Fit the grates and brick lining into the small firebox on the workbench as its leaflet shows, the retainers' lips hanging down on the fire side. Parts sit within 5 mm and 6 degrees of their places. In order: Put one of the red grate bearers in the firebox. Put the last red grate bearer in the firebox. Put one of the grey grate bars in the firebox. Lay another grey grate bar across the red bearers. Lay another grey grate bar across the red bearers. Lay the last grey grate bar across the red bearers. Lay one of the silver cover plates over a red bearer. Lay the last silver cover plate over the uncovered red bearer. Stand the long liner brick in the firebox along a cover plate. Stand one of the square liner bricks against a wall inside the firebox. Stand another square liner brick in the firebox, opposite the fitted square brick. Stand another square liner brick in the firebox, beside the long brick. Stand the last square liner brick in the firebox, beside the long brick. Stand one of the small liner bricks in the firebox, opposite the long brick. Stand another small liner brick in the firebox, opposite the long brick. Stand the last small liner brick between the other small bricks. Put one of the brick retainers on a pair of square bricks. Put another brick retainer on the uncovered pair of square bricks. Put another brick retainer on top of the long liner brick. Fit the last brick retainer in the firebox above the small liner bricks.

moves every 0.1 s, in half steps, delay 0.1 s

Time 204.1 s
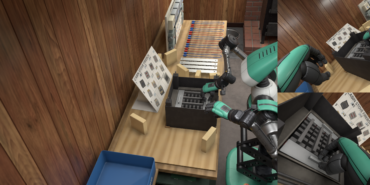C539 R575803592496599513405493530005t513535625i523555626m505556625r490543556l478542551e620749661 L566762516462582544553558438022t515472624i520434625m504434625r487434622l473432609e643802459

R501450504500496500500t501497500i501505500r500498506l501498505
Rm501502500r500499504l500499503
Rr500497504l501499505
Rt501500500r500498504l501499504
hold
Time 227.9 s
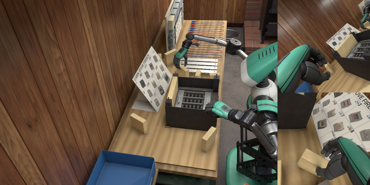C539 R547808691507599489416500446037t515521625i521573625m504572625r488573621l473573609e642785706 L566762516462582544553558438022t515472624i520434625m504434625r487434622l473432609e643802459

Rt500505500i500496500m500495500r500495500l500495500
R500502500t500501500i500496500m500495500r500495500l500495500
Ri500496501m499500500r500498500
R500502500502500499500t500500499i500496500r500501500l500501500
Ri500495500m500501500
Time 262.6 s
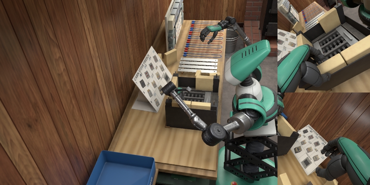C539 R590762697446582480423443472041t515519624i521575626m504575625r487575622l472577609e683804710 L531788569514599496471501404026t515475624i522434626m504433625r487434622l472434609e564779495

hold
R490506509501506498500t500497500i500502500m500503500r500503500l500503500 L502498499t499478494i499512497m500506498r500503499
R475514521500514494500i500503500 L502494499t499492498i500504499m500502499r500501500l500501500
R461522533499524490500 L502480499t500501500i500499500m500499500r500499500l500499500
R451528544501530487500 L501462496502498499500t500501500i500499500m500499500r500499500l500498500
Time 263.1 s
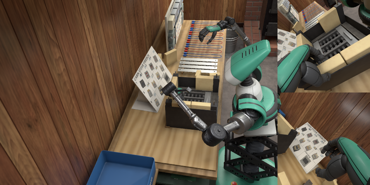C539 R588763699447583483421444475045t515517624i521577626m504577625r487577622l472580609e683803710 L531788569514599496471501404027t515475625i521433626m504433625r487434622l472435609e564779495

R443534550500534485500 L504448484506490500500t500501500i500498500m500498500r500498500l500497500
R436536554500536484500 L508448469511482501500t500502500i500498500m500498500r500497500l500497500e526490473
R432538557498538484500 L514456451517472502500t500506500i500494500m500494500r500493500l500491500
R430538557498540484500 L518466435523462500500i500494500m500494500r500493500l500491500
R430538557496540485500 L521474428525458502500t500503500
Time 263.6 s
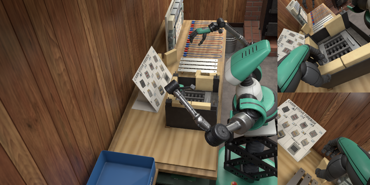C539 R572772713456590496410456501047t515516624i521578626m504578625r487578622l472580609e677797713 L533776563513599506483508402034t515479625i522429626m504429625r487429622l472429609e569777490

R431538559494540485500 L523476428524458504500
R431540561494540485500 L524478432522458507500
R431540561494540485500 L524476432523458508500
R431540561492540486500 L524476432523458510500
R431538561490540486500 L523478430522458513500
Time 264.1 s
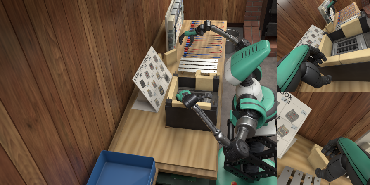C539 R555783729470595503411471536047t515516624i521578626m504578625r487578622l472580609e661792717 L538770546501595531520530407042t515482625i522425626m504425625r487424622l472423609e589788473

R431540561491538488500 L524478432520458513500
R431540561489538490500e419484498 L524478434520460513500
R437538558489538490500e421482492 L523480438516462514500
R445530550492534492500 L521482445514466515500e560540491
R456526538492526494500 L516486459511474512500e543534499
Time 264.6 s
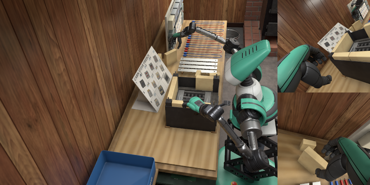C539 R537793745482598501426486566047t515516624i521578626m504578625r487578622l472580609e639789717 L543764529475587543547550427042t515482625i522425626m504425625r487424622l472423609e612799465

R468518529495518497500 L511490470508480508500e527524501
R482508517498510499500 L506492484
R496502507500504500500
hold
hold
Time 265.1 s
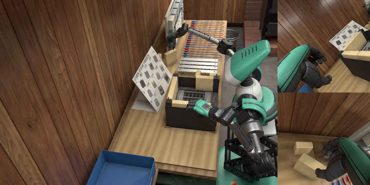C539 R530798751485599498436492576047t515516624i521578626m504578625r487578622l472580609e629787715 L545762522463582544554557438042t515482625i522425626m504425625r487424622l472423609e618804465

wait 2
L500500500
L498500501
hold
L500500500
hold
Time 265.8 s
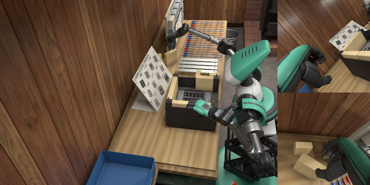C539 R530798751485599499436491576047t515516624i521578626m504578625r487578622l472580609e629787715 L545762522463582544554557438042t515482625i522425626m504425625r487424622l472423609e618804465

hold
R497522497500506500500t500506500i500494500m500495500r500495500l500494500
R494546493500512500500
R496558493500510500500i500494500m500495500r500495500l500494500
R499552496500506500500t500504500i500494500m500495500r500495500l500494500
R500538500t500504500i500494500m500495500r500495500l500494500
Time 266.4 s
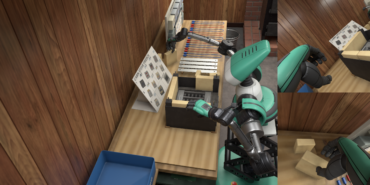C539 R529807750485599500441491580035t515522624i521571626m504572625r488573622l472574609e630790716 L545762522463582544554557438042t515482625i522425626m504425625r487424622l472423609e618804465

R500524500t500499500i500494500m500495500r500495500l500495500
R500510500i500494500m500495500r500495500l500495500
Ri500499499m500495500r500495500l500495500
Rt500502500i500497499m500501500r500493500l500495500
Rt501514497i500493498m500500499
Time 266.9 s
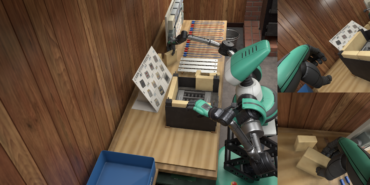C539 R529811750485599500442491581030t515520624i521566625m504565625r487565622l472565609e632792716 L545762522463582544554557438042t515482625i522425626m504425625r487424622l472423609e618804465

Rt502525494i500488497m500496498r500497499l500499500
Rt503531490i500485495m501493497r501494498l501498500
hold
Ri499483494m500494498l501497499
Rt502529491l500496499
Rl500497499
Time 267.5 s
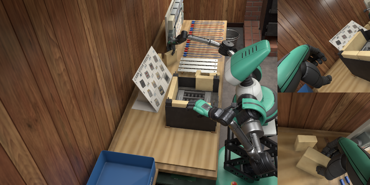C539 R529811750485599500441491580026t515523624i521564625m504565624r488564622l473565609e632792716 L545762522463582544554557438042t515482625i522425626m504425625r487424622l472423609e618804465

hold
hold
R500494500
R500486500
R500474500
R501460496501498502500
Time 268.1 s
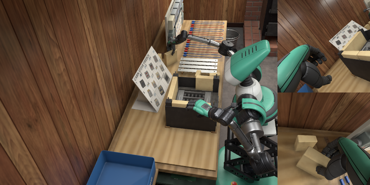C539 R529810750486599499441492581026t516523624i521564625m504564624r488563622l472563609e631792716 L545762522463582544554557438042t515482625i522425626m504425625r487424622l472423609e618804465

R506448474501486502500
R509444448500474500500e513484501
R513440430500464500500e521482503
R513442422500458500500
R514448418500454500500
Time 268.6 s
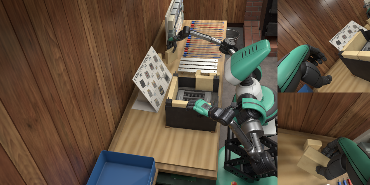C539 R531798737486599496424491564026t516523624i521564625m504564624r488563622l472563609e634788717 L545762522463582544554557438042t515482625i522425626m504425625r487424622l472423609e618804465

R513450416498454501500t500530490r500495498
R514450418498454499500
R514450418498454499500
R513450416498454501500
R513452416500454500500
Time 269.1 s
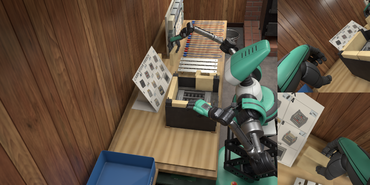C539 R534788717489599491405492531026t516523624i520564625m504564624r487562622l472563609e635787717 L545762522463582544554557438042t515482625i522425626m504425625r487424622l472423609e618804465

R513452416500452500500
R513452414498452499500
R513452416498454499500e473480493
R513452416499454498500t499530490e472480487
R513450416500454500500e467480484
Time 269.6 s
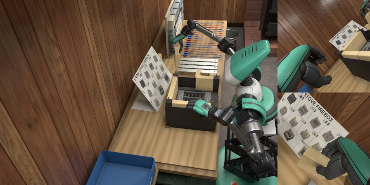C539 R538777695494599487401493489026t516523624i520564625m504564624r487562622l472562609e630784715 L545762522463582544554557438042t515482625i522425626m504425625r487424622l472423609e618804465

R513452414498454501500e464480482
R511452416498454499500
R511452416499456498500
R513452416500456500500
R513454416500454500500
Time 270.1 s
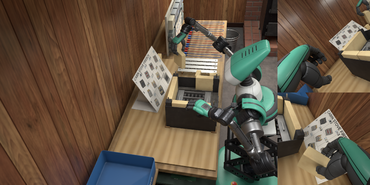C539 R541766673500599486414493450026t516523624i520564625m503564624r487563622l472563609e620779710 L545762522463582544554557438042t515482625i522425626m504425625r487424622l472423609e619804465

R513454416500454500500
R513454416499454498500
R515452414499454498500e454462450
R513454414500454500500t498530490
R513456416500456500500
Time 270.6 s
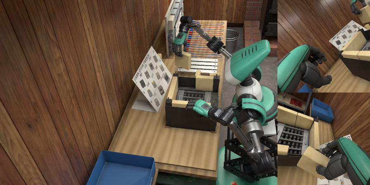C539 R545755651507599488442494419026t516523624i520564625m503564624r487563622l472563609e607771699 L545762522463582544554557438042t515482625i522425626m504425625r487424622l472423609e619804465

R514460418500456500500
R513474424500460500500
R511492439500468500500
R507516465500482500500
R503528489
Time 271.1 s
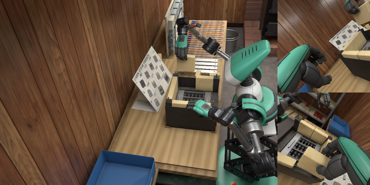C539 R547750632510599492474494404026t515523624i520564625m503564624r487563622l472563609e596765685 L545762522463582544554557438042t515482625i522425626m504425625r487424622l472423609e618804465

R502522501
hold
hold
hold
hold
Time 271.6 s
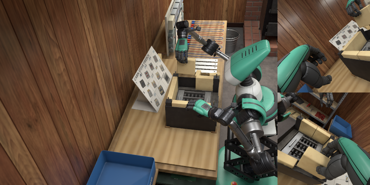C539 R548755632510599491474494403026t515523624i520564625m503564624r487563622l472563609e596769687 L545762522463582544554557438042t515482625i522425626m504425625r487424622l472423609e618804465

hold
R498502499498496494500
R493508498499490488500e489496482
R491510496498490486500
R495506495497492490500
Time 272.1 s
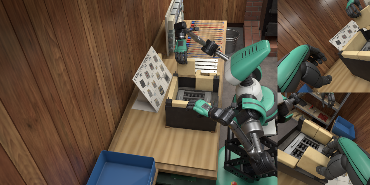C539 R547756632516598491478495403026t515523624i520564625m503564624r487563622l472563609e595769686 L545762522463582544554557438042t515482625i522425626m504425625r487424622l472423609e619804465

R499508496
R502512499
R499508502
R497500503
R502498499502500506500
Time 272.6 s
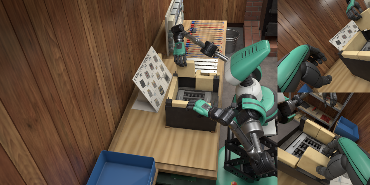C539 R546760632520598490481494402026t515523624i520564625m503564624r487563622l472563609e593771685 L545762522463582544554557438042t515482625i522425626m504425625r487424622l472423609e618804465

R512500497503500512500
R514502496504500514500
R512504497503500510500
R508502498
hold
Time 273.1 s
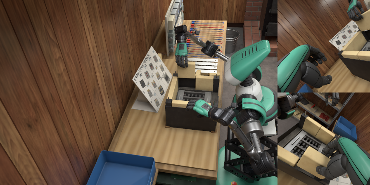C539 R548762631512599493481495402026t515523624i520564625m503564624r487563622l472563609e595773689 L545762522463582544554557438042t515482625i522425626m504425625r487424622l472423609e618804465

Rt498530490i500483494l500500501
hold
hold
Rr501495498l500497499
R502502499
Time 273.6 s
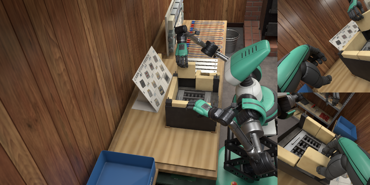C539 R548762631512599492481495402026t514523624i521564625m503564624r487563622l472564610e595773689 L545762522463582544554557438042t515482625i522425626m504425625r487424622l472423609e618804465

R502516499
R502534499
R502550499e510530524
R502560501e513532528
R503560503
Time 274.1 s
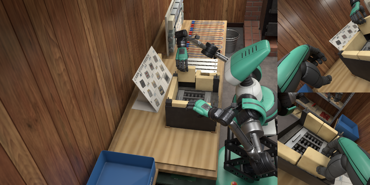C539 R548771631512599493481495402026t514523624i521564625m503564624r488563622l472563609e596778693 L545762522463582544554557438042t515482625i522425626m504425625r487424622l472423609e618804465

R503550503
R503538503
R502526501
R502518501
R502512499
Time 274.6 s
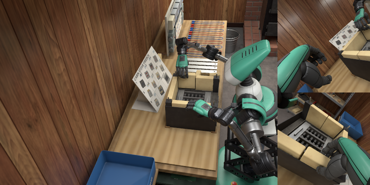C539 R548784632512599492481495402026t515523624i521564625m503564624r488563622l472563609e599786698 L545762522463582544554557438042t515482625i522425626m504425625r487424622l472423609e619804465

R502512499
R502510501
R502506501
R502502499
Rt500530490m501495499r500496499l501498500
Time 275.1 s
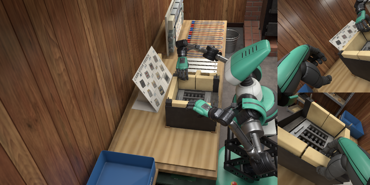C539 R548788632512599492481495402026t515523624i521564625m503564624r488563622l472563609e600789699 L545762522463582544554557438042t515482625i522425626m504425625r487424622l472423609e619804465

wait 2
R502504499t500528491i499485495
Rt498514498i500499501m500502500r501494497l501497499
Rt498493502i501518503m501518503r502483485l503490494
Rt499474501i503535501m501531502r503474464l508476477
R501502502t499468498i502532499m502536500r502477453l507477462
Rt501475497i502521497r501484454l505484458
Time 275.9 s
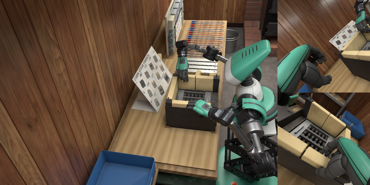C539 R548788630512599493482495402053t514513627i522582629m505581628r488556612l474555604e599789699 L545762521463582544554557438042t515482625i522425626m504425625r487424622l472423609e619804465

Ri501511497m501513498r502490468l502492467
R506496517499504502500r501500491l500501487
Rr500500497
Rr500500498
R498490492t500509501i500495501m500495500r500500498
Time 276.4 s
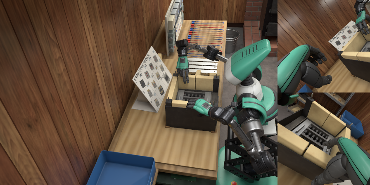C539 R549788633511599492481495402096t515488623i524605624m506606625r490540568l479539560e600789700 L545762523463582544553557438042t515482625i522425626m504425625r487424622l472423609e619804465

R500470500t500515501i500489501m500489500
R500448506500504500500t500515501i500488501m500488500e495468489
R495432514500512500500t500512500i500489500m500488500e499458490
R490432525500526500500t500513500i500489500m500488500
R483446546502540499500t500507500i500490500m500488500
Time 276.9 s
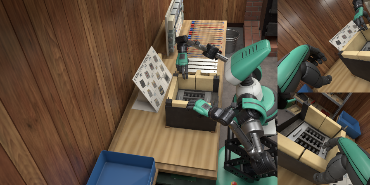C539 R548778633511599492477495403073t515505624i524592626m506593625r490540566l479539560e599783697 L545762522463582544554557438042t515482625i522425626m504425625r487424622l472423609e619804465

R475462562502550499500t500507500i500490500m500490500
R473478569502554499500t501508500i500499500m500498500r500500499
R474488567502554499500t501500500i500499500m500499500
R474494567502554499500t500501500i500497500m500497500
R474496567502554499500t500510499i499491499m500491499r500501498l500500498e533492522
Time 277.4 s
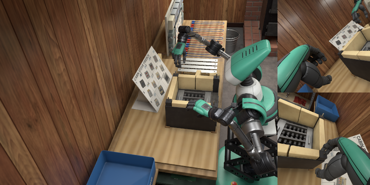C539 R541770648508599489438497421050t515517624i524582626m506582625r490540566l479539560e606778701 L545762522463582544554557438042t515482625i522425626m504425625r487424622l472423609e619804465

R474498567502556499500t499500500i500500499m500499500r500501500l500499500e536488520
R474498567502556499500i500501500m500501500r500500501l500500501
R474500567502554499500t500494500l500500501
R472500565502554499500
R474498565502554499500
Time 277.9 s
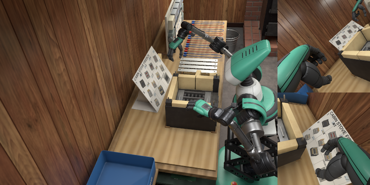C539 R533769667503599487406498466048t515516624i524579625m506579625r490540566l479539560e614776706 L545762522463582544554557438042t515482625i522425626m504425625r487424622l472423609e619804465

R475498562503552497500
R476500558503548497500
R480500549502542499500
R485500537502532499500
R490500525502520499500
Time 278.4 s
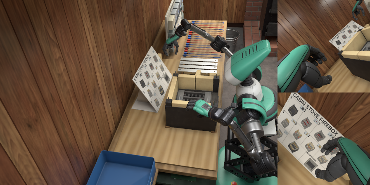C539 R527769681499599487400500506048t515515624i524579626m506579625r490540566l479539560e615774706 L545762522463582544554557438042t515482625i522425626m504425625r487424622l472423609e619804465

R496500509500510500500
hold
R500498500
R500498500
hold
B500498500
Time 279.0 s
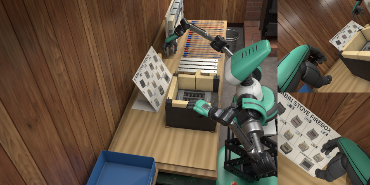C539 R526769684498599488401500516048t515515624i524579626m506579625r490540566l479539560e614774706 L545762522463582544554557438042t515482625i522425626m504425625r487424622l472423609e619804465

B500490500
B500478500
B501466500
B501456499
B500448499
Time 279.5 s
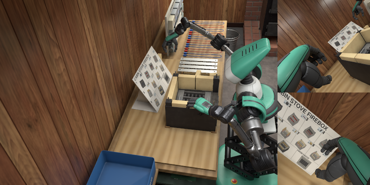C539 R527769691498599488401500516048t515515624i524579626m506579625r490540566l479539560e616774714 L547762529463582544554557438042t515482625i522425626m504425625r487424622l472423609e621804473

B500443500
B500440500
B500440500
B500442500
B501447499
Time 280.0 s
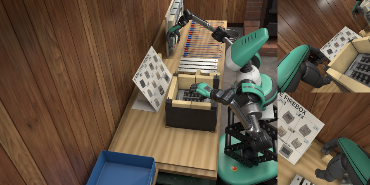C539 R535769721498599488401500516048t515515624i524579626m506579625r490540566l479539560e624774743 L554762559463582544553557438042t515482625i522425626m504425625r487424622l472423609e628804502

B501455499
B500465500
B500476500
B500488500
hold
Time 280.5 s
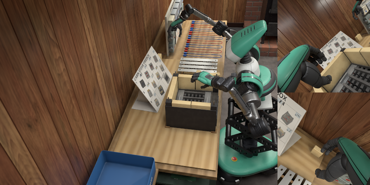C539 R541769743498599487401500516048t515515624i524579626m506579625r490540566l479539560e630774764 L560762581463582544553557438042t515482625i522425626m504425625r487424622l472423609e633804523

hold
hold
hold
hold
hold
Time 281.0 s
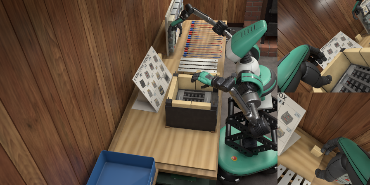C539 R541769743498599488401500516048t515515624i524579626m506579625r490540566l479539560e630774764 L560762581463582544553557438042t515482625i522425626m504425625r487424622l472423609e633804524

hold
R485512500
R469528502500498500500
R453544508
R444554517
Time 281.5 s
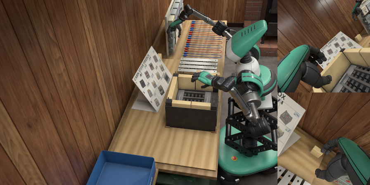C539 R538772743498599488401500515048t515515624i524579626m506579625r490540566l479539560e628775764 L560762581463582544553557438042t515482625i522425626m504425625r487424622l472423609e633804524

R435564521
R429568523
R426570524502500501500
R426570524
R431566522
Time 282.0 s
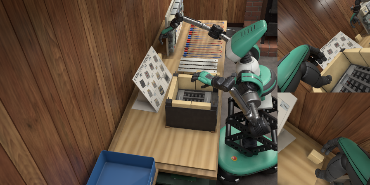C539 R520788748499599488401501515048t515515624i524579626m506579625r490540566l479539560e619780759 L560762581463582544553557438042t515482625i522425626m504425625r487424622l472423609e633804524

R439560520
R453546517
R466532511
R481514507
hold
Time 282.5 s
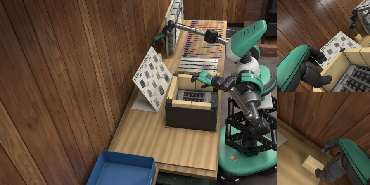C539 R506802753499599488401500514048t515515624i524579626m506579625r490540566l479539560e610784751 L560762581463582544553557438042t515482625i522425626m504425625r487424622l472423609e633804524

R500500500
R500500500
R500504500500502500500t500503500i500497500m500497500e503496503
R500528500500512500500t500506500i500495500m500495500e512508515
R502554499500520500500i500495500m500495500e519524526
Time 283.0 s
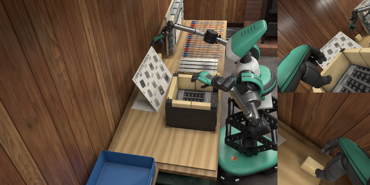C539 R505803753498599488401500515048t515515624i524578626m506578625r490540566l479539560e609784750 L560762581463582544553557438042t515482625i522425626m504425625r487424622l472423609e633804524

R502568501500518500500t500504500i500494500m500495500e517532525
R502566501500510500500t500503500i500494500m500495500e513530519
R500546500t500503500i500494500m500495500
R500528500t500503500i500494500m500495500
R499510498t500499500i500494500m500495500
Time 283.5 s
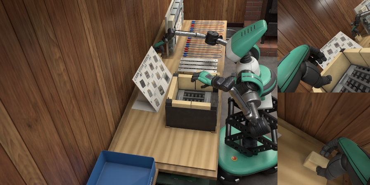C539 R505818754497599489404500527032t515522624i524569626m506570625r490540566l479539560e613790756 L560762581464582544553557438042t515482625i522425626m504425625r487424622l472423609e633804524

Ri500499500m500495500
Rt500504499i500497499m500499499
Rt501515497i499494498m500496498r500501498l500500498
Rt502523494i499489496m500492496r500500497
R502500499t502524493i498487496m500490496l501500497
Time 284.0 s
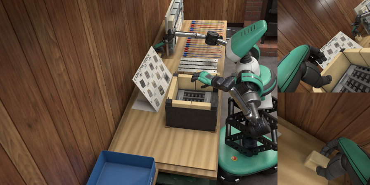C539 R505820753497599489404500527028t515523624i524566626m506566625r490540566l479539559e613791756 L560762581464582544553557438042t515482625i522425626m504425625r487424622l472423609e633804524

Rm500489496r500500497
Rr500500497l501501497
Rt502523494r500500497
R500498500r500500497l500500498
R500492500r500500497l500500498
